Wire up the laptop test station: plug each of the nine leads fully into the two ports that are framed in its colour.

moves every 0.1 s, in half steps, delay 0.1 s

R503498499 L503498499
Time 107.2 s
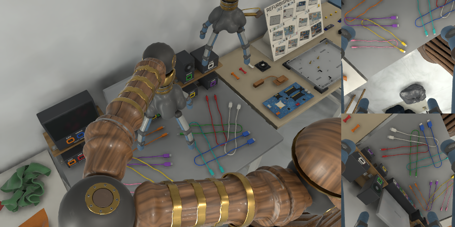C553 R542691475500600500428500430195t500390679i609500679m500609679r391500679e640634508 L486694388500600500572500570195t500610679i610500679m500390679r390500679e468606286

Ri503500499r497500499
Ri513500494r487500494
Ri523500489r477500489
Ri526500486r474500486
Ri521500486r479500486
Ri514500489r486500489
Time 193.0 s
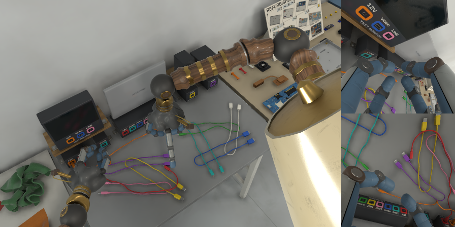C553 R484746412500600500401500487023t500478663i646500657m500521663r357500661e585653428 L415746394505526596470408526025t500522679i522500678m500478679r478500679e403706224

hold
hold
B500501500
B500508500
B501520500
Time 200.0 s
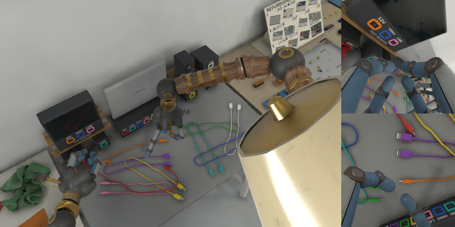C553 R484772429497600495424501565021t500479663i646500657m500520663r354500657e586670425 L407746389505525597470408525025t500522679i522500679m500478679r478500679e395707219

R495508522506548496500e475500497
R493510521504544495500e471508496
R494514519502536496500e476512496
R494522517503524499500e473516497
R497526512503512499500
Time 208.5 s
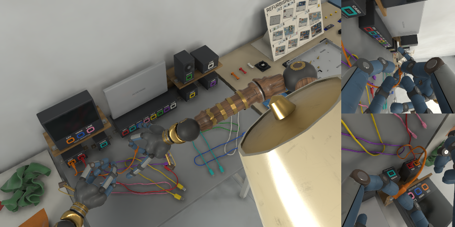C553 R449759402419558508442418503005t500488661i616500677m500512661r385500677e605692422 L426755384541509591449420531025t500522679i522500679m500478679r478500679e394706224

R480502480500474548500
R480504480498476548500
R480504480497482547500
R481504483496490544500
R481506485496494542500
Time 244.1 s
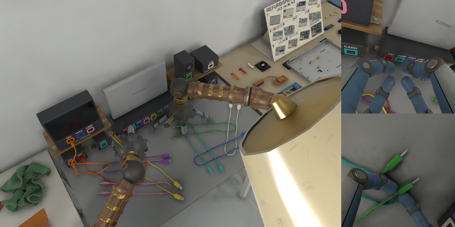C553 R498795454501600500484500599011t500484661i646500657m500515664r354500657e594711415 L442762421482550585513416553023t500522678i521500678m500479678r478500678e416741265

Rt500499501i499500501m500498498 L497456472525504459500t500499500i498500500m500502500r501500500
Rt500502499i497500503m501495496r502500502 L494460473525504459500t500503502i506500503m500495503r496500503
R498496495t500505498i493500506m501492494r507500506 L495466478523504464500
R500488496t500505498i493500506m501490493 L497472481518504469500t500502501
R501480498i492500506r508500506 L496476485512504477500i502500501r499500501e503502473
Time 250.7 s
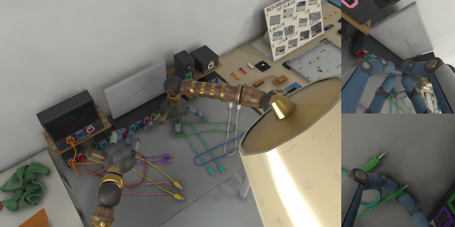C553 R491796458500600500483500599010t500486662i646500657m500516662r354500657e585709416 L441746412505525597470408525024t500522679i522500679m500478679r478500679e421748242

Rt500504501m500496501
Rt500501499i499500501m500498498r501500501
Rt500502496i496500504m500495495r505500504
Rt500504495i491500507m500492493r508500506
Ri491500507r508500506
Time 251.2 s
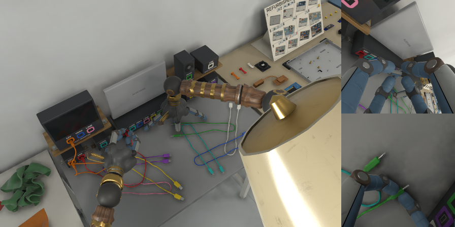C553 R491796458500600500483500599006t500488662i644500659m500513662r357500659e585709416 L441746412505525597470408525024t500522679i522500679m500478679r478500679e421748242

Ri492500506r508500506
Ri492500506r508500506
Ri492500506r508500505
Ri492500506r508500505
Ri492500506r508500505
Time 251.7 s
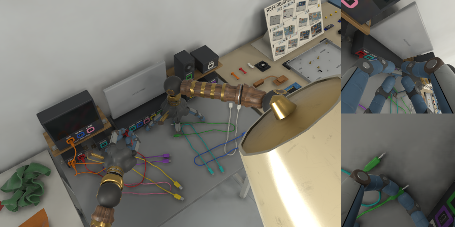C553 R491795458500600500483500599005t500488661i637500665m500513661r365500665e586709416 L441746411505525597470408525024t500522679i522500679m500478679r478500679e421748242

Rr508500505
R503496499
R503490499
R501484498i492500505r507500504
R501476498i494500504r506500504
R501466498i495500503r505500503
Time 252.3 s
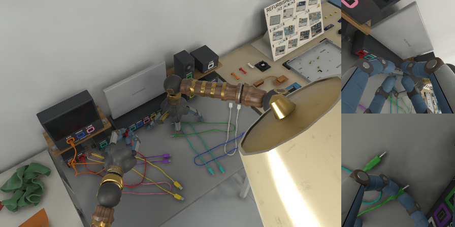C553 R491794458500600500483500599005t500488661i630500670m500513661r372500670e586709416 L441746412505525597470408525024t500522679i522500679m500478679r478500679e420748242

R502460496i495500503r505500503
R502456496i497500502r506500503e499478508
R501456498e499476508
R500464500i499500500m500494496r505500503e493482506
R501476498t500505497i501500499r504500503e492490503
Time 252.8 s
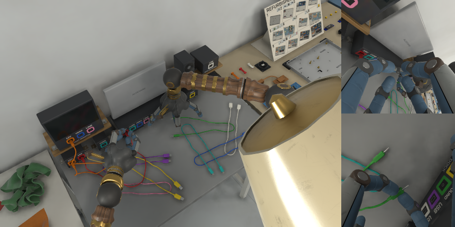C553 R491783458500600500483500599005t500488661i624500674m500513661r380500674e588704418 L441746412505525597470408525024t500522679i522500679m500478679r478500679e421748242

R501486498i500500499
Ri497500501
hold
Ri494500503m500493496
R501494498t500506496m500491494r499500499 L505498498
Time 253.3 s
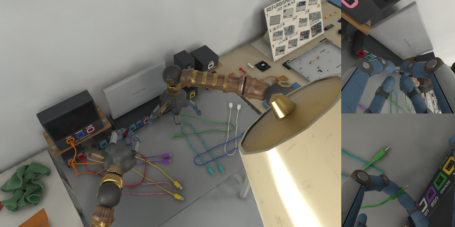C553 R491780458500600500483500599005t500488662i620500675m500513662r384500677e588702419 L441746412505525597470408525024t500522679i522500679m500478679r478500679e421748242

R503478497t500509493i497500501m500486490 L516502503502502495500
R506460496497502501500t500510493i498500501m500485489 L529508509503506488500
R510452492487514499500 L544514515505510480500
R514454489477524498500m499485489r501500500 L555518520506512472500
R514462489468530499500i499500500e481488503 L565522525508516468500
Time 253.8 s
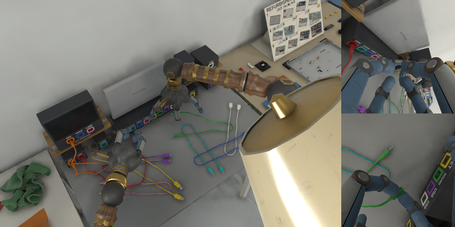C553 R493771457500600494490506599004t500489661i617500677m501513662r383500676e589700419 L449748415513521597460412525024t500522679i522500679m500478679r478500679e421748244

R514472489463536499500 L578524526508518468500
R516476490463536503500 L584526527508516468500
R517480486464536506500 L588524529509516469500
R520482485464538508500 L591522528509516469500
R520482485465536510500 L588520524508516468500
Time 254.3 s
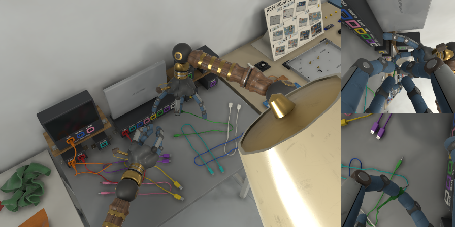C553 R496764453490592462522539589004t500489662i616500677m501513662r385500677e588701419 L472755423533506594439425526025t500522679i522500679m500478679r478500679e421748254

R523486484466536513500e534532487 L585516521506514476500
R519488482467536516500 L578510517505510485500
R520488480468536518500 L563504511
R521490479469538521500 L544500504501500498500
R519492478471538524500 L522498499
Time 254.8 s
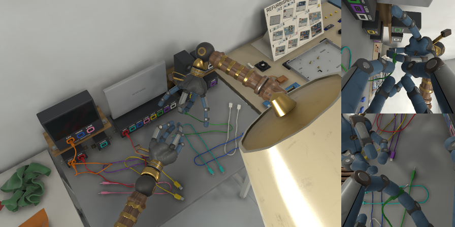C553 R501760448461573444541569560004t500489662i616500677m501513662r385500677e600713414 L492758429541496591430435529025t500522679i522500679m500478679r478500679e426750267

R519494478473536525500 L506498496
R516496479474536528500e552578438
R514496478475536531500
R513498475477536531500
R512498477482536531500
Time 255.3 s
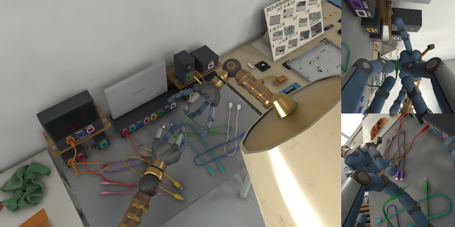C553 R504758443426544449536590526004t500489662i616500677m501513662r384500677e617735397 L494758429541496591430435529025t500522679i522500679m500478679r478500679e429752267

R510498478483536532500
R506500476484536535500
R504502477488532532500
R498500479492528527500 L501498498500502500500
R489500482495518520500 L513498501500508500500
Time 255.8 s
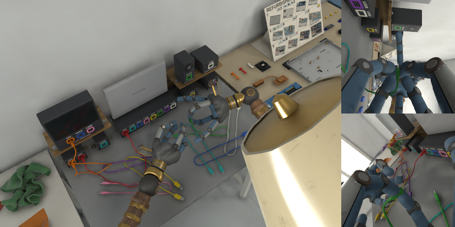C553 R506757438404512474512599504004t500489662i616500677m501513662r384500677e619760366 L494758429541496591430435529025t500522679i522500679m500478679r478500679e429752267

R483500484498510510500e484518467 L523496504503514499500e457450547
R487500490500504504500 L525496503e475466537
R496500494 L524496500e502496516
L521496498e511510505
L514496498e509508504
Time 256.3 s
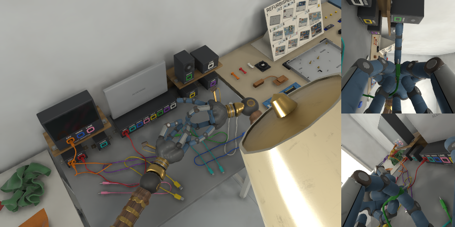C553 R503757436402505481504600502004t500489662i616500677m501513662r384500677e615766355 L501758430547495588432435533025t500522679i522500679m500478679r478500679e424747274

Le505502504
hold
hold
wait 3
Rm498484488
L499496497
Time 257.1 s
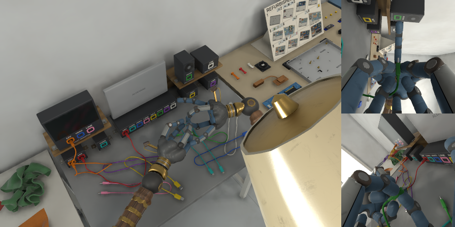C553 R503757436402505481504600502004t500489662i616500677m500513662r384500677e615766355 L502758430547495588432435533025t500522679i522500679m500478679r478500679e425748273

hold
L499498497
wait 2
L504500495501492498500
L507502494502486496500t500497500i497500500m500502500r503500500
L507498494502490496500t500492500i492500500m500508500r505500500
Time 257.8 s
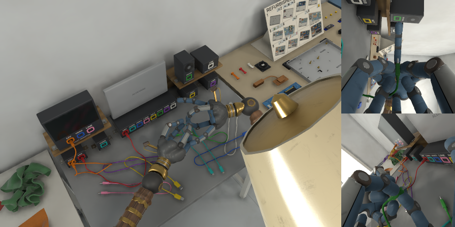C553 R503757436402505481504600502004t500489662i616500677m500513662r384500677e615766355 L501758430545495589431435531025t500522679i522500679m500478679r478500679e428751272

Lt500494500i495500500m500510500r506500500
L499500497498498499500t500495500i494500500m500505500r506500500
Lt500496500i495500500m500501500r506500500
Lt500497499i496500498m500505498r505500498
Lt500492496i488500493m500515493r513500493
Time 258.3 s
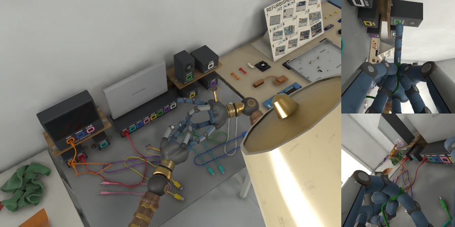C553 R503757436402505481504600502004t500489662i616500677m500513662r384500677e615766355 L502758429541494591428436528010t500514679i515500679m500484679r484500680e437757267

Lt500486492i480500487m499524487r522500486
Lt500484490i477500485m499526483r526499483
Li477500485m499525483r525498483
Li479500486m499524484r523498484
Lt500487492i480500487m499523485r523498485
L502498496r522498485
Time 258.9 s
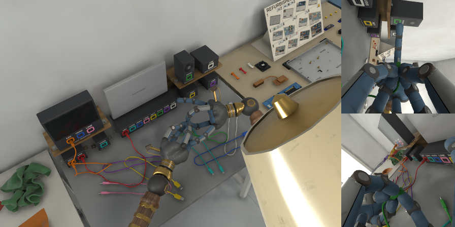C553 R503757436402505481504600502004t500489662i616500677m500513662r384500677e615766355 L502758429541494591428436528001t500509677i510500677m501489678r487502678e437757267

L503498497
L503496497t500488492m499522485r522498485
Lt500489493i482500489m499521487r520498487
Rt501507494m499488491
Rt500503498m500496497 Lt500488492i481500487m499522486r521498486
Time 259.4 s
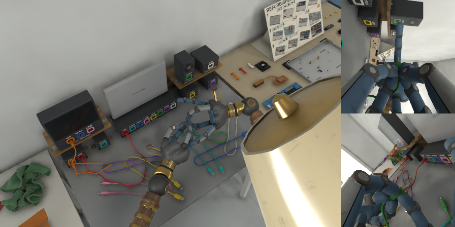C553 R503757436402505481504600502004t500489662i616500677m500513662r384500677e615766355 L503758429541494591428436528001t500510677i510500677m501489678r487502678e437758267

Rt500499500m500501500
Rt500499500m500501500 Lt500488493i481500488
Rt500498500m500501500
Rt500498499m500502499 Lt500487492i480500487m499523485r522497485
Rt500493500i507500497m500506500r493500497 Lm499522486r522497486
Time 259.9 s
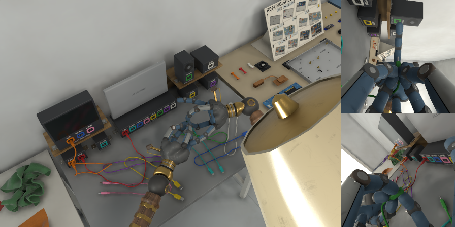C553 R503757436402505481504600502008t500487662i616500677m500515662r384500677e615766355 L503758429541494591428436528001t500510677i510500677m501489678r487503678e438758267

Rt500492500i518500490m500507500r482500490 Lt500488493i481500488r521497487
Rt500495501i520500488m500504501r480500489 Lm499521487r520497487
Ri518500488r480500487 Lt500489493i482500489m499520487
Ri513500491r486500490 Lr519498488
Ri509500493r491500493 Li483500489m499519488
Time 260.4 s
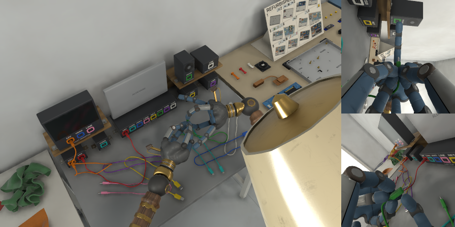C553 R503757436402505481504600502022t500479663i636500666m500521662r364500665e615766355 L503758429541494591428436528001t500510677i510500677m501489678r487502678e438758267

Ri505500495r495500496 Lt500490494i484500490r518498489
Ri502500498
Ri503500497
Ri503500497 Lm499519489
Ri505500496 Lm499518489
R501498498
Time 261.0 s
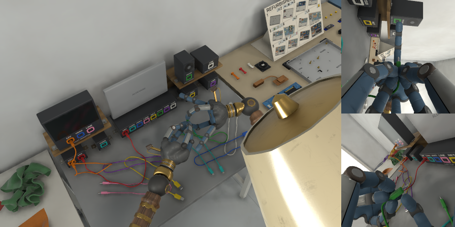C553 R503757436402505481504600502022t500479663i641500662m500521662r354500658e615766355 L503758429541494591428436528001t500510677i510500677m501489678r487503678e437758267

R512498499i505500496 Lr517497489
R523496502i504500496 L499500497t500491494i485500491
R531496505501500494500i502500498 L492502499499498506500
R532498506502500486500 L484506502498494514500
R534498507504500476500 L485506504493490525500t500490494i483500490m499519488r519497489
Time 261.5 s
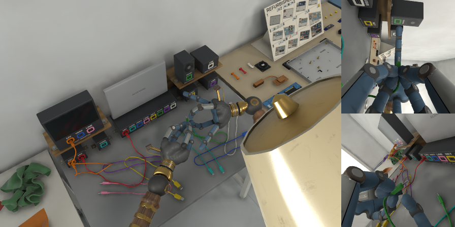C553 R509757438402508481508600503022t500479663i646500658m500521662r354500658e618766355 L502758430540496592430434527002t500510677i510500677m501489678r487503678e439759266

R533496508507498464500 L489506506489488534500t500488493i482500488m499521487r520497487
R534494511509494456500e555456562 L490510508486486540500i481500488r521497487
R534496513509490451500e557442578 L488512512485484544500e566528510
R533500515511486450500e548432588 L487514514484484545500i482500489r520497487e554518522
R531500514512482453500e538424592 L487516514485486548500t500489493i483500489m499520487e541510530
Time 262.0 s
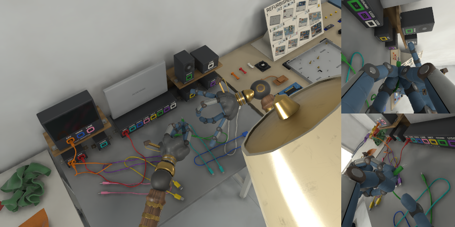C553 R518758441411541479539591510021t500479663i646500657m500521662r354500658e628757367 L498762432528517595451418529001t500510677i510500677m501489678r487503678e454766266

R531498514513478456500e527418591 L487518514485486548500m499519488r519497488e526500540
R531500514517474457500e517416589 L488518517483486547500t500490494i484500490e508490550
R528500515519472458500 L487518518483486547500r518497489
R528500515518472460500 L489518519484488545500
R531500514520472461500 L490518522482488545500
